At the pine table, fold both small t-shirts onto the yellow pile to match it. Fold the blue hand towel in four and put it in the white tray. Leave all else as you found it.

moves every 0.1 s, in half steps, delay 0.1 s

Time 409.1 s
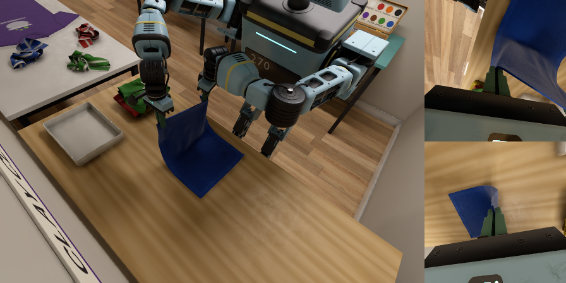C551 R466661394507599488427513567003e460578472 L506661435487599512453504412004e560603368

B504514500
B506522501
B507527501
R503500495 B507528501
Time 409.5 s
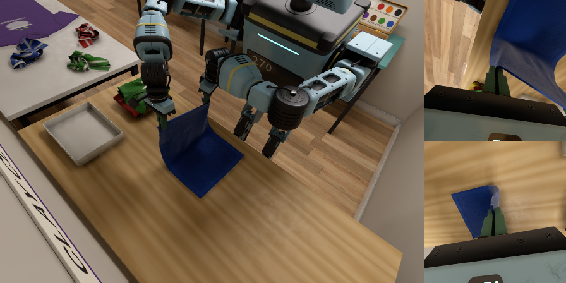C551 R470661388507599488427514567003e465578465 L509662430488599511453504412004e564603361

B506525501
B505518501
B503509500
hold
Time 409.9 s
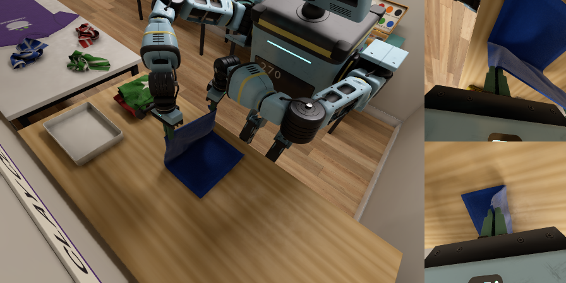C551 R476661379507599488427513567003e469578457 L515661420487598512453505412004e569603353

hold
hold
hold
hold
